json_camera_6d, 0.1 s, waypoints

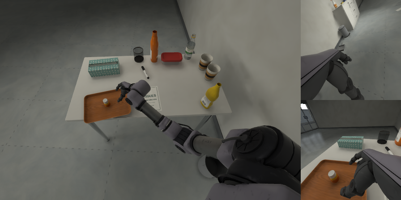R -196 -33 820, -62 56 55, -18 -79 59, 48, tips 15 3 124, 24 89 125, 5 43 74, -11 40 66, -27 38 59. L -383 742 522, -9 52 85, -67 -66 33, 96, tips 15 12 123, 26 -105 124, 5 -106 125, -16 -106 122, -40 -102 103. Base. Head -53 58. Camera 1524, 0 -53 -85
{"right": {"position": [-0.196, -0.033, 0.820], "rotation": [-0.761, -0.268, -0.590, -0.182, -0.786, 0.591], "gripper": 0.048, "thumb": [0.015, 0.003, 0.124], "index": [0.024, 0.089, 0.125], "middle": [0.005, 0.043, 0.074], "ring": [-0.011, 0.040, 0.066], "little": [-0.027, 0.038, 0.059]}, "left": {"position": [-0.383, 0.742, 0.522], "rotation": [-0.736, 0.540, -0.409, -0.671, -0.662, 0.333], "gripper": 0.096, "thumb": [0.015, 0.012, 0.123], "index": [0.026, -0.105, 0.124], "middle": [0.005, -0.106, 0.125], "ring": [-0.016, -0.106, 0.122], "little": [-0.040, -0.102, 0.103]}, "base": [0.000, 0.000, 0.000], "head": [-0.923, 1.018]}

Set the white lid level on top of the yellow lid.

{"right": {"position": [-0.183, -0.033, 0.819], "rotation": [-0.760, -0.272, -0.590, -0.180, -0.784, 0.594], "gripper": 0.049, "thumb": [0.015, 0.003, 0.124], "index": [0.025, 0.090, 0.125], "middle": [0.005, 0.043, 0.074], "ring": [-0.011, 0.041, 0.066], "little": [-0.027, 0.038, 0.059]}, "left": {"position": [-0.384, 0.741, 0.522], "rotation": [-0.736, 0.539, -0.410, -0.671, -0.663, 0.333], "gripper": 0.096, "thumb": [0.015, 0.012, 0.123], "index": [0.026, -0.105, 0.124], "middle": [0.005, -0.106, 0.125], "ring": [-0.016, -0.106, 0.122], "little": [-0.040, -0.102, 0.103]}, "base": [0.000, 0.000, 0.000], "head": [-0.917, 1.019]}
